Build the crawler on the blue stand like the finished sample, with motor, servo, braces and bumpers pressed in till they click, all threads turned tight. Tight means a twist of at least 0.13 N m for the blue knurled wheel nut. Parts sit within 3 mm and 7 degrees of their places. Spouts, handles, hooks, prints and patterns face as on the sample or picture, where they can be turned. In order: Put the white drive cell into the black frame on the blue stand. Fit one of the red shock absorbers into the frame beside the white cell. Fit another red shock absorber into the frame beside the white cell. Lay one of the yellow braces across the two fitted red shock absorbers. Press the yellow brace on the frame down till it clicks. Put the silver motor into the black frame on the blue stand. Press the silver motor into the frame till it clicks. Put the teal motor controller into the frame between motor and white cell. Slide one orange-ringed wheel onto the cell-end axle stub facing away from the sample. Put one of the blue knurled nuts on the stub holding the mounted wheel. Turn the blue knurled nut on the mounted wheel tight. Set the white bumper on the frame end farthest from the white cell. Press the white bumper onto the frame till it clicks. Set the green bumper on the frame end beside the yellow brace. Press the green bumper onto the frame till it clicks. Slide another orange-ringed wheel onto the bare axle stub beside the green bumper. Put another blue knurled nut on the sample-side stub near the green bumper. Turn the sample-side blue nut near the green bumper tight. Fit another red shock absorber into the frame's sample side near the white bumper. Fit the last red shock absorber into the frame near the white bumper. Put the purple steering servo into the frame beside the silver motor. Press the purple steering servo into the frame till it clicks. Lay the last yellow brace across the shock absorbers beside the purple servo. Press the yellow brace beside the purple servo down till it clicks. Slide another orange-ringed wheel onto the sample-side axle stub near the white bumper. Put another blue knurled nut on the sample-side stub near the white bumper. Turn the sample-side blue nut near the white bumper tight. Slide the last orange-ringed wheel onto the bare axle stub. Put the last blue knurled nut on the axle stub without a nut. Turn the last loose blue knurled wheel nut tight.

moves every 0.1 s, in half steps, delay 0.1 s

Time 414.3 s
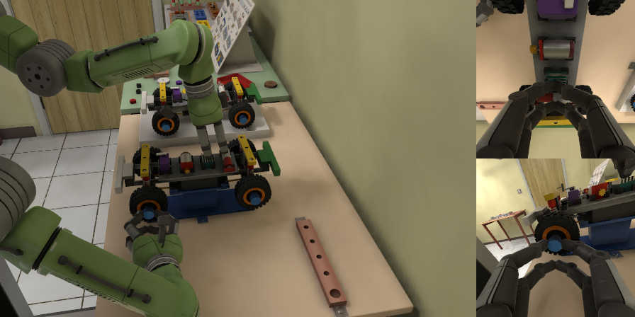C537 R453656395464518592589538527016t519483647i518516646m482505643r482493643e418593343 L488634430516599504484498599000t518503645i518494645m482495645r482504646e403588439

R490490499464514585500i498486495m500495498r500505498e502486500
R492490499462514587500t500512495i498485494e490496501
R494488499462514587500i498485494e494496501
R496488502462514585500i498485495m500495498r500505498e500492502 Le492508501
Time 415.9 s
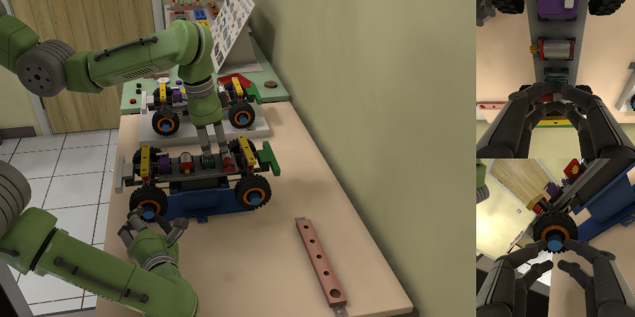C537 R452656394463518591582553522027t518478647i518521646m482513644r482486644e415598344 L488634430517599504484499599000t518503645i518494645m482495645r482504646e404589439

R514504505536486405500m500506502r500495502
R516500505536486405500r500496501
R513498507536486405500
R513494507534488407500
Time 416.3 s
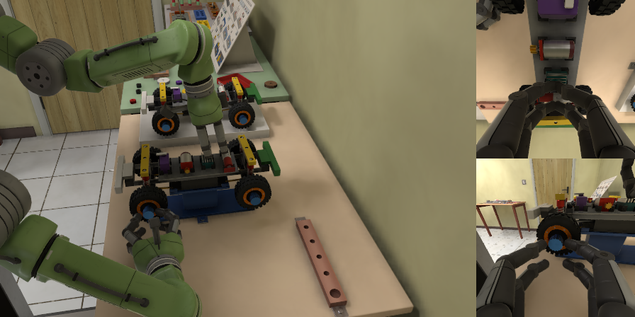C537 R455656395467517593591481537027t518479647i518521647m482520646r482480646e414601344 L488634430517599504484499599000t518503645i518494645m482495645r482504646e403588439

R512494505532488406500m500501500
R512492505532488406500
R510488505532488404500
R506486505531488404500
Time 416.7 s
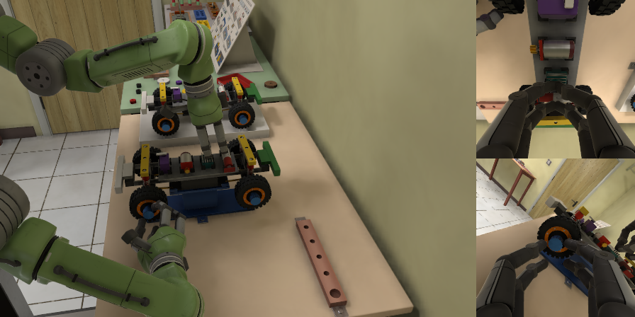C537 R458654396470517594552420531027t518479647i518521647m482521646r482479646e412603344 L488634430517599504484499599000t518503645i518494645m482495645r482504646e403588439

R502486504529488404500
R500486504528488406500t500503500i500497500m500497500r500502500
R500488504525490416500t500506500i500495500m500495500r500504500
R500490502522492428500i500495500
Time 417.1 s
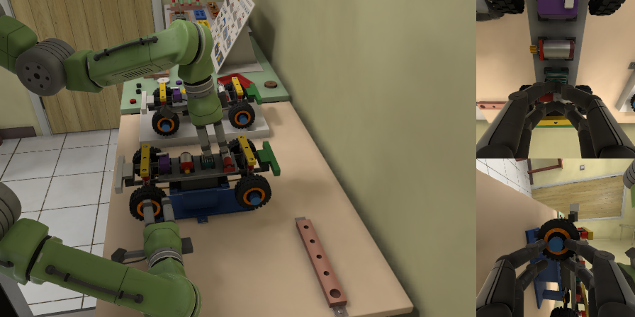C537 R458651397473516595485402513024t518480647i518520647m482520646r482480646e407605344 L488634430517599504484499599000t518503645i518494645m482495645r482504646e403588439

R498492502514494451500t500504500i500498500m500495500r500504500
R498496502506496472500t500502499i500497499m500499500r500501500
R500500502500500498500t500507497i500490496m500492497r500507497
R502504500494502522500t500512495i500483493m500486494r500514494
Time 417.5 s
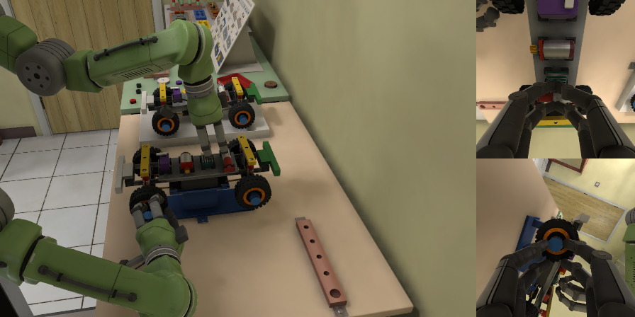C537 R458650397475516595455411503020t518483647i518519647m482515646r482484646e406605345 L488634430517599504484499599000t518503645i518494645m482495645r482504646e403588439

R502508500485506553500t500515493i500479491m500482492r500518492
R502514498477510578500t500515494m500488494r500513495
R502516498472512594500t500516494i500480492m500491496
R500516496469512600500
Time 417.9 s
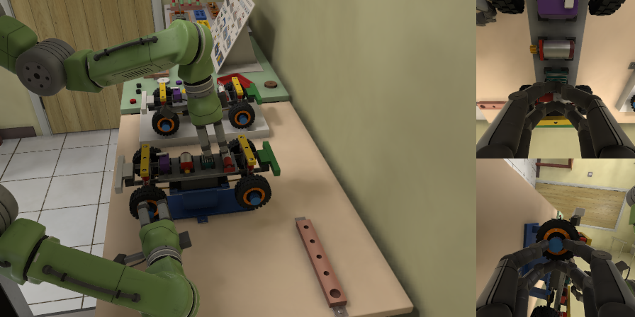C537 R458652397473516595498401516017t518484646i518517646m482505642r482494642e409604344 L488634430517599504484499599000t518503645i518494645m482495645r482504646e403588439

R496516496467512603500
R494514495465512603500m500492496
R490512495465512601500
R488510495463514601500t500514494i500481493m500493497r500507497
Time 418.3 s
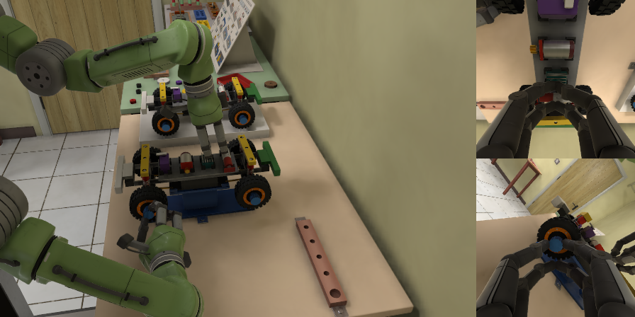C537 R457655396469517594566433534017t518484647i518517646m482505642r482494642e413602344 L488634430517599504484499599000t518503645i518494645m482495645r482504646e403588439

R488508495463514601500i500482493m500494497r500506497
R486504495461514601500t500513494i500483494m500495498r500505498e504490498
R486500495461514603500e500492500
R486498497459514603500i500484494
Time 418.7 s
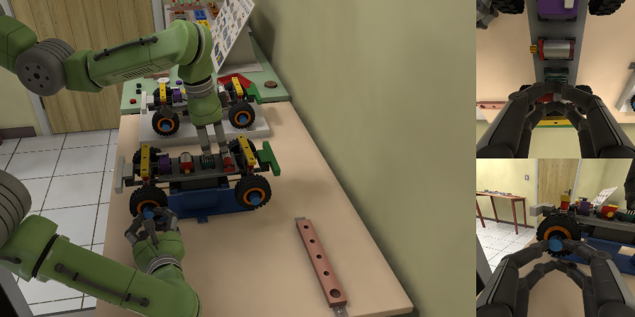C537 R454656395466518592594506534017t518484647i518517646m482505643r482493643e414600344 L488634430517599504484499599000t518503645i518494645m482495645r482504646e403587439

R488494497457516605500
R488490499457516605500t500515494i500481493m500492497r500507497
R490488499454516606500t500516493m500492496r500508496
R494486499455516604500i500480492m500491496
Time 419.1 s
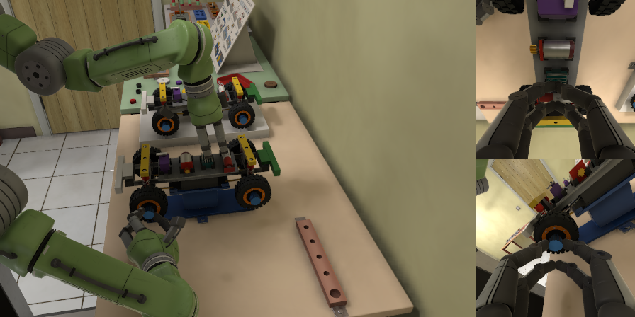C537 R451654394462518590555583507016t518484647i518517647m482505643r482493643e415595344 L488634430517598504484499599000t518503645i518494645m482495645r482504646e403587439

R496486500455516596500
R498488502461514581500m500492496
R500494502476508550500
hold
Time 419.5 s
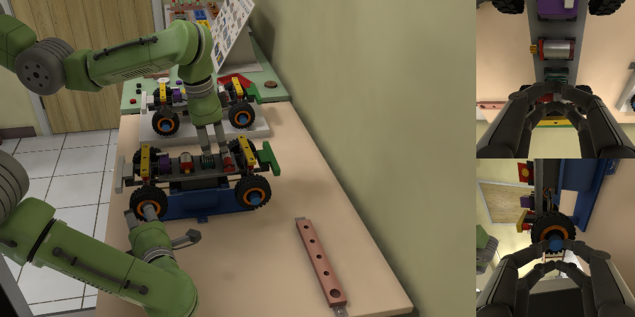C537 R450651394460519589504598481016t518485646i518517647m482505643r482493643e417590344 L488634430517598504484499599000t518503645i518494645m482495645r482504646e403587439

R500504500498500504500t501514494i500478490
hold
Rt501511496i500483493m500494497r500506497
R500504500501498494500t500504499i500495498m500498499r500502499
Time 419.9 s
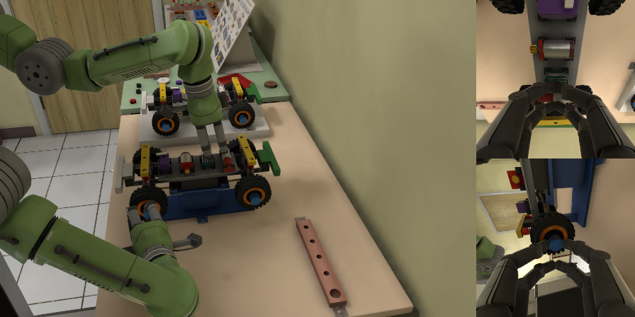C537 R450651394459519589500598480017t518485646i518517647m482505643r482493643e417590344 L488634430517599504484499599000t518503645i518494645m482495645r482504646e403587439

R502506498505498484500t499500500i500501500m500501500r500499500
R502510500517494461500t499499500i500502500m500501500r500499500
R502512502528490436500t500499499i500503500m500502500r500498500
R504516502538486415500t500499499i500503500m500502500r500498500
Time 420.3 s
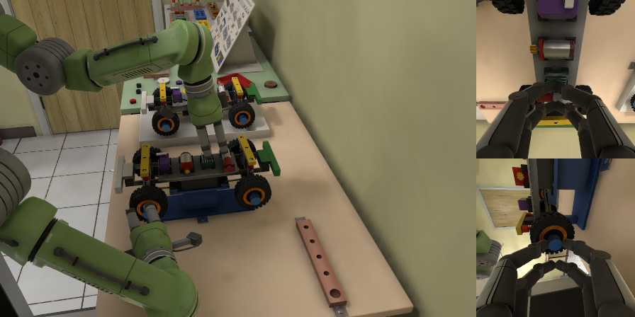C537 R450652394460518590520597489021t518482647i518519648m482507643r482492643e416592344 L488634430517599504484499599000t518503645i518494645m482495645r482504646e403587439

R506516503543484401500t500498499i500504500m500504500r500496500
R512514503544484393500t500498500m500503500r500497500
R514512503544484393500
R516508505544484393500t500500501m500506502r500496502e494526501 Le492506501
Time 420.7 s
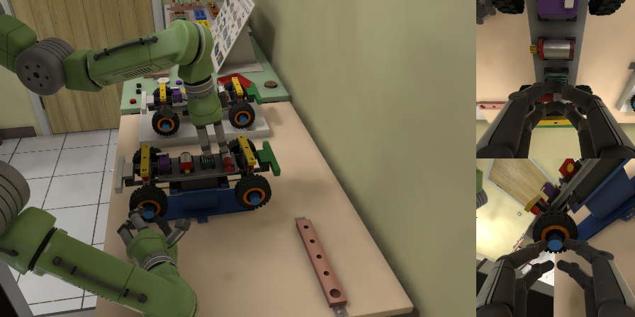C537 R452655394463518591579558520027t518480646i518522648m482510643r482489643e415598344 L488634430517599504484499599000t518503645i518494645m482495645r482504646e403587439

R516504505541484395500i500499499m500508502r500494502
R516500505539484397500m500509503r500493503
R515498507539486397500r500494502
R513496507537486397500t501499500i500499500
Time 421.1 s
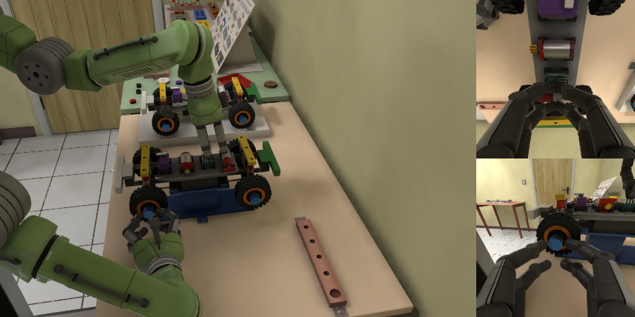C537 R455656395466517593591479537026t518480647i518522647m482518645r482483645e414602344 L488634430517599504484499599000t518503645i518494645m482495645r482504646e403587439

R513492507537486395500m500502501
R512488505535486395500r500498501e496504500 Le494518501
R508486505535486395500
R504486504533488395500m500501500
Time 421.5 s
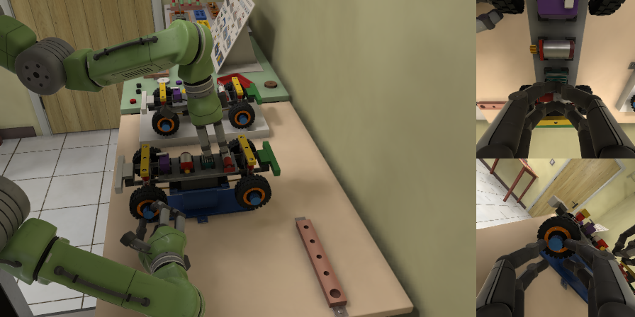C537 R458654396470517594544415529026t519479647i518521647m482520647r482480646e412603344 L488634430517599504484499599000t518503645i518494645m482495645r482504646e403588439

R502486504531488396500t500503500i500497500m500497500r500503500
R500486504528488406500t500506500i500494500m500495500r500505500
R498488504523490422500r500506500
R496492502517494445500t500501499i500498499m500498499r500502499
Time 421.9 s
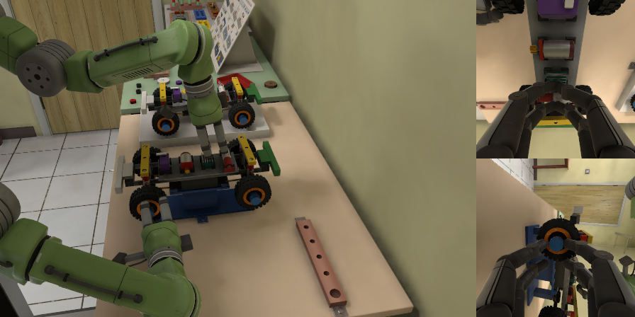C537 R458651397474516595474404509021t519482647i518519647m482517647r482482647e407605344 L488634430517599504484499599000t518503645i518494645m482495645r482504646e403588439

R498496502509496471500t500505498i500490496m500493497r500507497
R500500502500500496500t500510496i500483493m500486494r500514494
R502504500494502522500t500513494i500480491m500483492r500517492
R504508500485506553500
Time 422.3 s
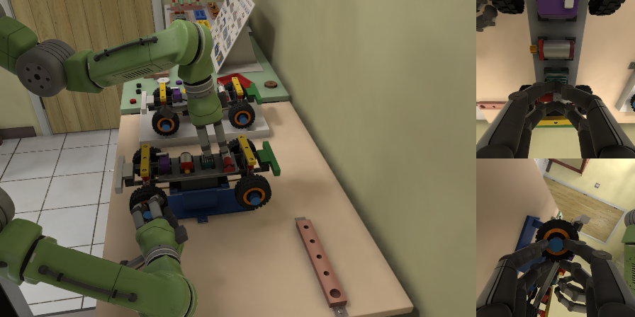C537 R458650397475516595459409504018t519484646i518517646m482508643r482492643e406605344 L488634430517599504484499599000t518503645i518494645m482495645r482504646e403588439

R504512500477510578500t500512496i500482494m500493498r500506498
R504516498472512594500t500513495i500480492m500492497r500508497
R500516496469512600500t500514495m500491497r500509497
R498516496467512603500
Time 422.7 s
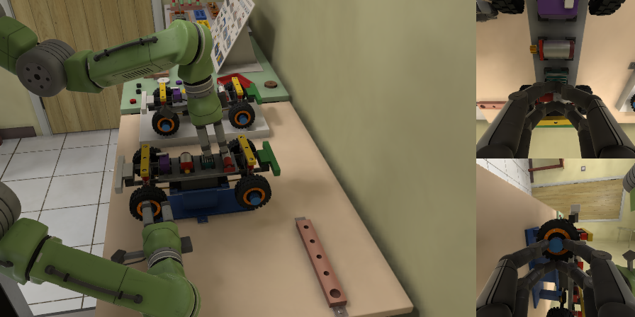C537 R458653397472516595517404521017t519484646i518517646m482506642r482494643e411603344 L488634430517598504484499599000t518503645i518494645m482495645r482504646e403588439

R494514495465512603500i500479492
R492512495463514603500
R490510495463514601500
R488508495463514601500
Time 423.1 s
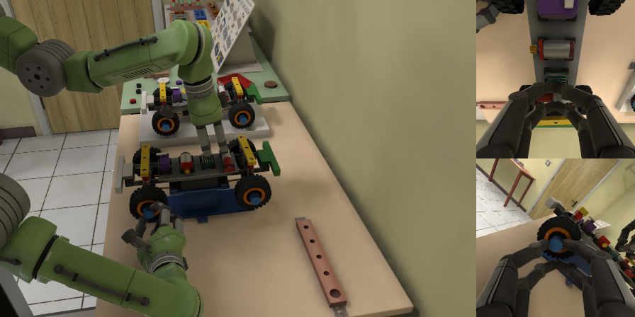C537 R456655396469517593578449536017t519484647i518517646m482506643r482494643e414601344 L488634430517599504484499599000t518503645i518494645m482495645r482504646e403588439

R486506495463514603500
R484502495461514603500
R484498497459514603500
R486494497457514605500
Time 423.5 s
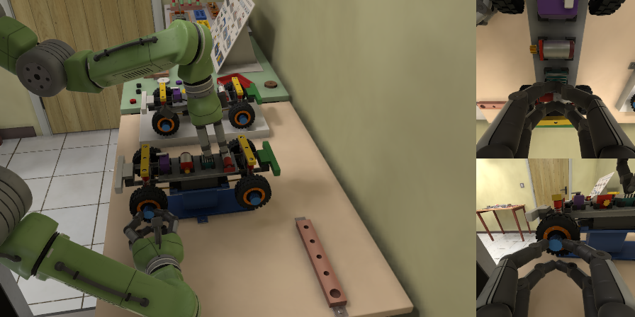C537 R453656395465518592592526530017t519484647i518516646m482506643r482494643e415597343 L488634430517598504484499599000t518503645i518494645m482495645r482504646e403588439

R486492499457516605500
R490488499455516604500
R492488499455516604500
R496488502457516597500
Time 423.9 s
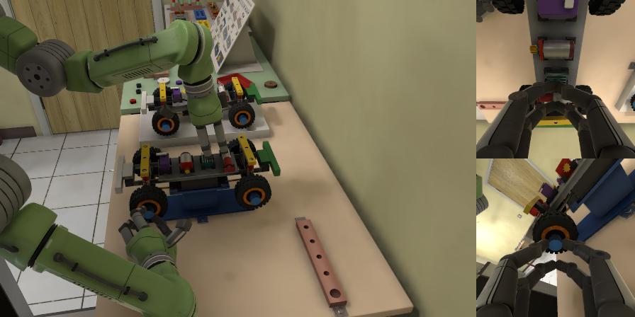C537 R451653394461519590539592498016t519484646i518516647m482506643r482494643e418591343 L488634430517598504484499599000t518503645i518494645m482495645r482504646e403588439

R498488502463512581500t500511496i500485494m500493497r500507497
R498494502478506544500t500504499i500495498m500498499r500502499
R500502502496500504500t500499500i500500499m500501500r500499500
R500510502515494465500t500498500i500501499m500501500r500499500
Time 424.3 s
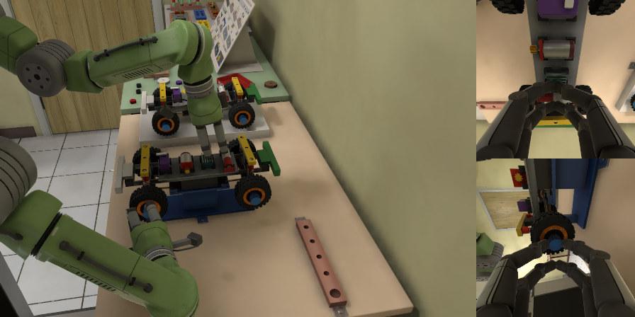C537 R450651394459519589504598481018t519483646i518517648m482506643r482494643e420587343 L488634430517599504484499599000t518503645i518494645m482495645r482504646e403588439

R500514502528490438500t500498500i500502500m500502500r500498500
R504514502538486415500t500498500i500503500m500502500r500498500
R508516505543484399500t500497500i500504500m500504500r500496500
R512514505546484394500m500503500r500497500
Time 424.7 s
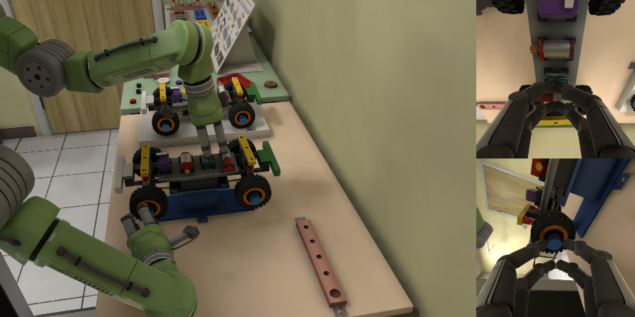C537 R451654394461519590551586504023t519480647i518519647m482508643r482491643e417592343 L488634430517599504484499599000t518503645i518494645m482495645r482504646e403588439

R512512503546484394500t500499500m500507502r500493502
R516508503543484395500t500501500i500500499m500508503r500492503
R516506505541484395500i500499500m500508503r500492503
R515500507539486395500m500506502r500494502
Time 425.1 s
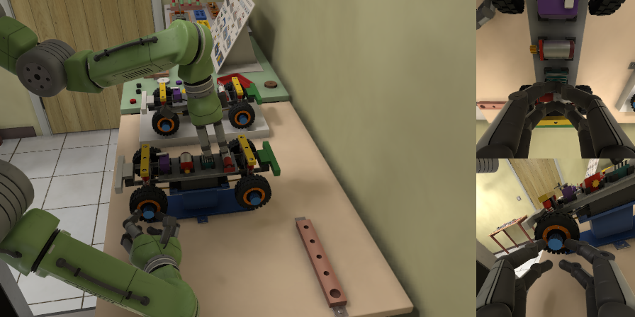C537 R454656395465517592593520532027t519479647i518521646m482516645r482484645e416598343 L488634430517599504484499599000t518503645i518494645m482495645r482504646e403588439

R515498507537486395500
R513494507537486397500
R513492507537486397500
R510488505535486395500m500501500r500499500
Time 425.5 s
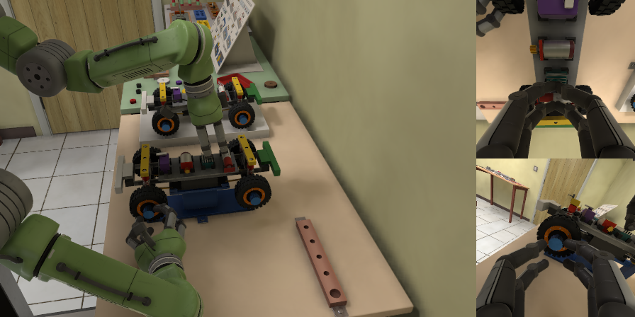C537 R457655396468517593574442535026t519479647i518521647m482520647r482480647e414601344 L488634430517599504484499599000t518503645i518494645m482495645r482504646e403588439

R508486505533486395500
R504486504533488397500
R502484504533488397500t500503500i500497500m500497500r500503500
R498486504528488406500t500505500i500495500m500495500r500505500
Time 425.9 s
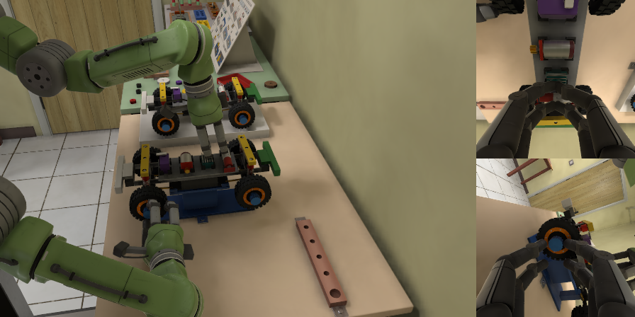C537 R458653397472516595507402519025t519479647i518521647m482520647r482479647e409603344 L488634430517599504484499599000t518503645i518494645m482495645r482504646e403588439

R498488502523490422500t500505500i500495500m500495500r500505500
R498492502515494445500t500501499i500498499m500498499r500502499
R500496502509496469500t500505497i500490496m500493497r500508497
R500498502505498486500t500511495i500483493m500486494r500514494
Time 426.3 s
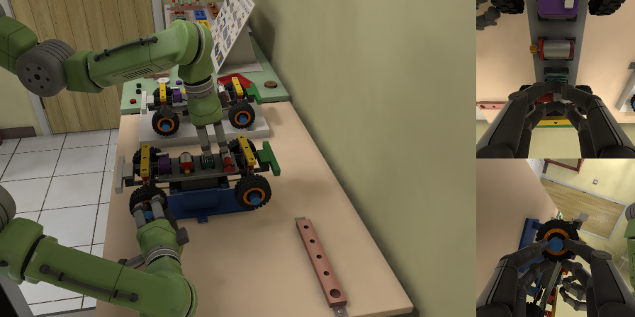C537 R458650397475516595457410504020t519482647i518518647m482516646r482484646e406604345 L488634430517599504484499599000t518503645i518494645m482495645r482504646e403588439

Rt500514495i500480492m500483493r500517493
hold
Rt499514495i500480492r500509496
R502502500498500502500
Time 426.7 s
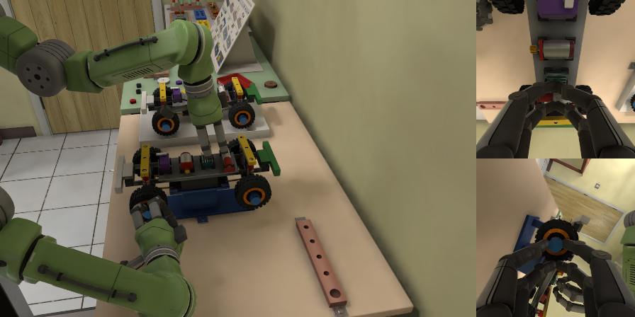C537 R458650397475515596454411502017t519484646i518517646m482506642r482494642e406604345 L488634430517599504484499599000t518503645i518494645m482495645r482504646e403588439

R502502500495502510500
R502504500492504523500
R504508500485506551500
R506512501479508578500
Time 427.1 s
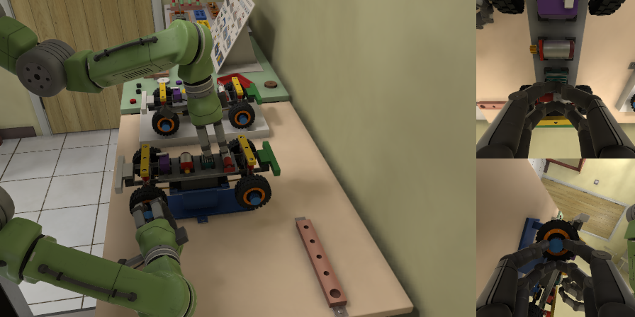C537 R458651397474516595472404509017t518484646i518517646m482506642r482494642e407604344 L488634430517598504484499599000t518503645i518494645m482495645r482504646e403588439

R504516498472512594500
R500516498467512601500
R498516498467512603500
R496516496465514603500
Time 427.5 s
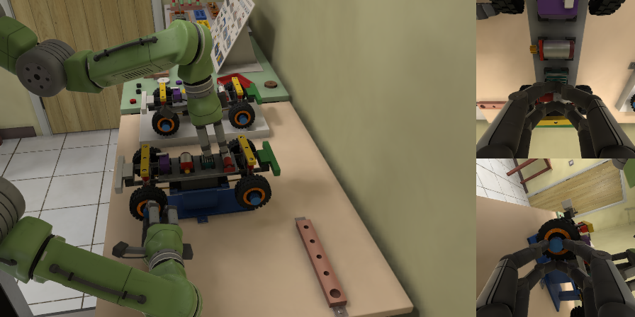C537 R458654397470516594543414528017t518484647i518517646m482506642r482494642e412602344 L488634430517598504484499599000t518503645i518494645m482495645r482504646e403588439

R492514495463514601500
R488512495463514601500
R486508495463514603500
R486506495461514603500
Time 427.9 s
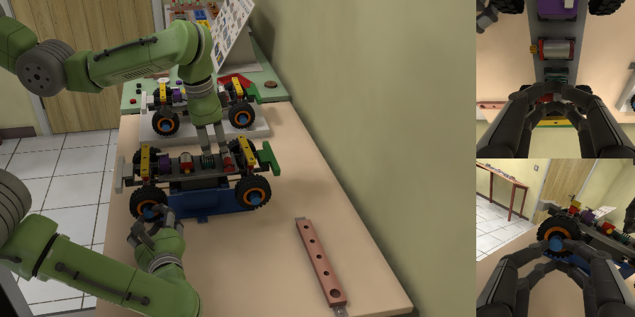C537 R455656395467517593590476536017t518484647i518517646m482506642r482494642e415599344 L488634430517598504484499599000t518503645i518494645m482495645r482504646e403588439

R486502497461514603500
R484498497459514603500
R486496497457514605500
R486492499456516607500
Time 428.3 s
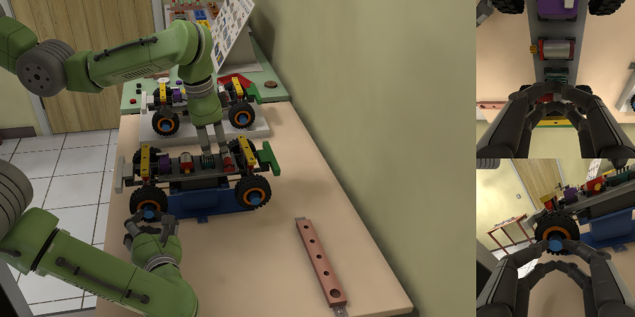C537 R452655394463518591581554522017t518483647i518516646m482506642r482494642e417594343 L488634430517598504484499599000t518503645i518494645m482495645r482504646e403588439

R488490499455516604500t501514494i499482493e502480500
R492488499455516604500i499481492e500484500 Le492508501
R494486501455516596500e496492502
R498488502463514581500t500511496i499485494m500494497r500506497e492498501
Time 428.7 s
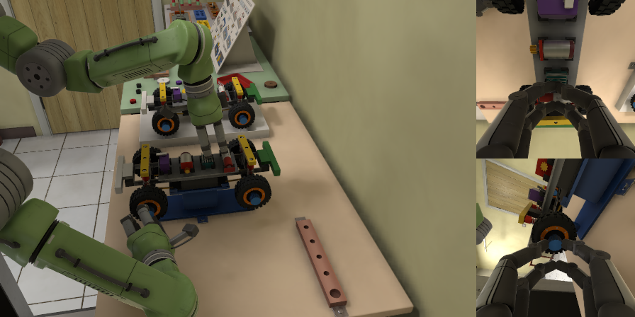C537 R450652394460519590523597490016t519484646i518517647m482506642r482494642e417591343 L488634430517599504484499599000t518503645i518494645m482495645r482504646e403588439

R500496502480506544500t500503499i500495498m500498499r500502499
R500504502498500504500t500499500i500500499m500501500r500499500
R500508502513494465500t500498500i500501499m500501500r500499500
R500512502528490436500t500498500i500502499m500502500r500498500
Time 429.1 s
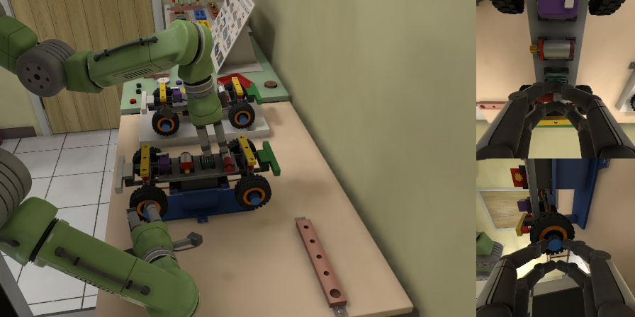C537 R450652394460519590514598486020t519482646i518518647m482507643r482493643e416592344 L488634430517599504484498599000t518503645i518494645m482495645r482504646e403588439

R502516502538486415500t500498500i500502500m500502500r500498500
R508516505543484401500t500497500i500503500m500503500r500497500
R512514505545484396500
R514512503544484393500t500499500m500506502r500494502e492526501
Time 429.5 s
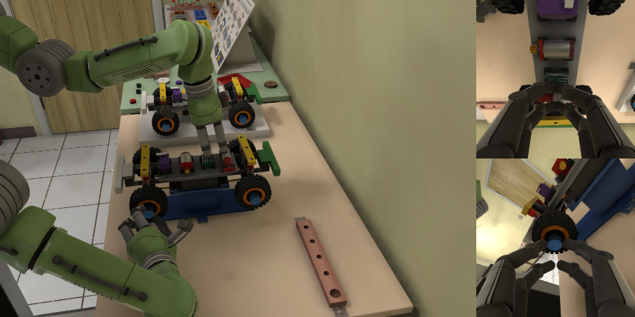C537 R452655395463518591573566517026t519479646i518520646m482510643r482490643e415597344 L488634430517599504484499599000t518503645i518494645m482495645r482504646e403588439

R514508503542484393500t500501500m500508503r500492503
R514504505542484393500t500501500m500508503r500491503
R515500507541484395500m500506502
R515498507539486397500m500504501r500496501
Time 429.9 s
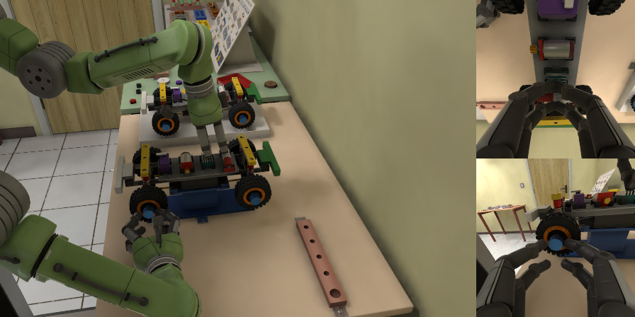C537 R455656395466518592592488536026t519479646i518521647m482518646r482482646e413601344 L488634430517599504484499599000t518503645i518494645m482495645r482504646e404589439

R516496505537486397500m500503501
R514492505535486397500r500498501
R509488507535486397500
R507486507535486397500
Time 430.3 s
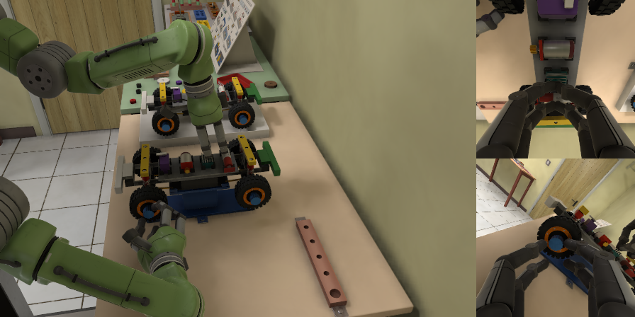C537 R458654397470517594552421531026t519479646i518521647m482520646r482480647e411604344 L488634430517599504484499599000t518503645i518494645m482495645r482504646e404589439

R506486505533486395500
R502484504531488394500t500502500i500497500m500497500r500503500
R498486504528490406500t500504500i500495500m500495500r500505500
R496488502523490422500t500504500r500505500
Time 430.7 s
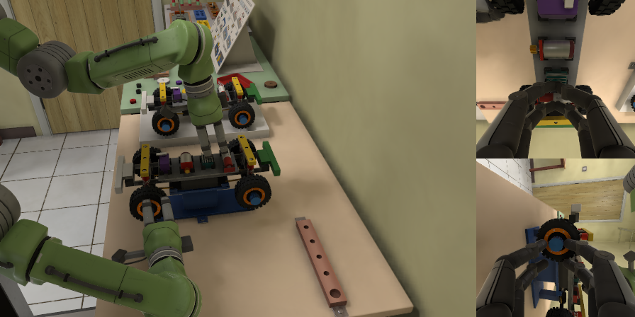C537 R458651397474516595480403511023t519481646i518519647m482518646r482481647e407606345 L488634430517599504484499599000t518503645i518494645m482495645r482504646e404589439

R498492502517492445500t500504500i500500499m500496500r500505500
R500496502509496471500t500502500i500496499m500497499r500503499
R502500502500500498500t500507497i500488496m500491496r500510496
R502504500494502522500t500511495i500481493m500485493r500516493
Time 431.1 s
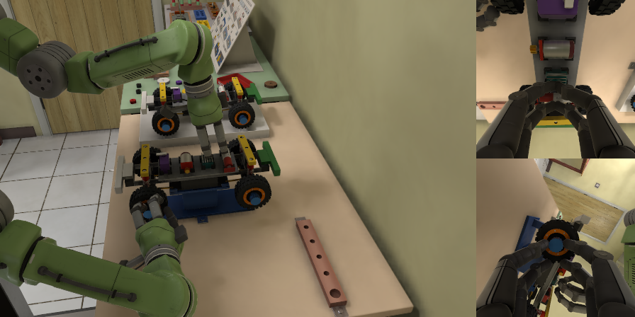C537 R458650397475516595457410504019t519483647i518518646m482513645r482487646e405606345 L488634430517599504484499599000t518503645i518494645m482495645r482504646e404589439

R504508500485506551500t500513494i500480492m500484493r500516492
R504512500477510576500t500513495i500479492m500488495r500512495
R502516498472512594500
R500518498469512602500t500513495
